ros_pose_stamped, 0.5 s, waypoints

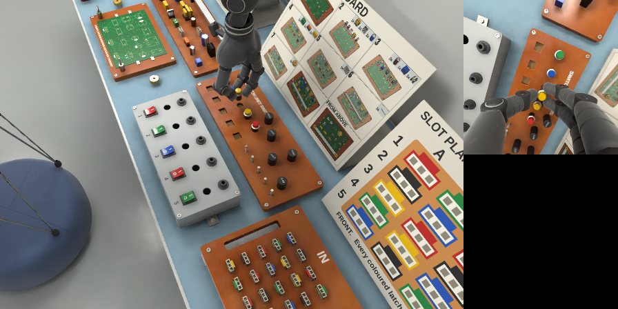R 755 -495 74, 0 1 -100, 98 20 1, 9, tips 0 -17 176, 15 13 178, -15 16 178. Base. Camera 393 -1055 779, 30 48 -83, 85 -52 1
pose: {position: {x: 0.7550, y: -0.4952, z: 0.0738}, orientation: {x: -0.631, y: -0.775, z: -0.004, w: 0.001}}
gripper: {position: 0.0089}
thumb: {thumb_x: 0.0000, thumb_y: -0.0168, thumb_z: 0.1762}
index: {index_x: 0.0152, index_y: 0.0134, index_z: 0.1778}
middle: {middle_x: -0.0152, middle_y: 0.0158, middle_z: 0.1776}
base: {forward: 0.0000, left: 0.0000, turn_left: 0.000}

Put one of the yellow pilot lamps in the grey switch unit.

pose: {position: {x: 0.6586, y: -0.4621, z: 0.1089}, orientation: {x: -0.343, y: -0.939, z: -0.003, w: 0.000}}
gripper: {position: 0.0000}
thumb: {thumb_x: 0.0000, thumb_y: -0.0141, thumb_z: 0.1753}
index: {index_x: 0.0152, index_y: 0.0106, index_z: 0.1780}
middle: {middle_x: -0.0152, middle_y: 0.0133, middle_z: 0.1769}
base: {forward: -0.0002, left: 0.0006, turn_left: 0.000}
